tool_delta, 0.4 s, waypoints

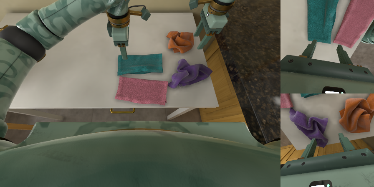R 263 351 395, 0 100 -1, 0 1 100, 68. L -64 352 338, 1 100 0, 0 0 -100, 63. Base. Head 0 69. Camera 1291, 0 93 36, 100 0 0

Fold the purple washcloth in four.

R475481514500496500480 L500500500 B500500500
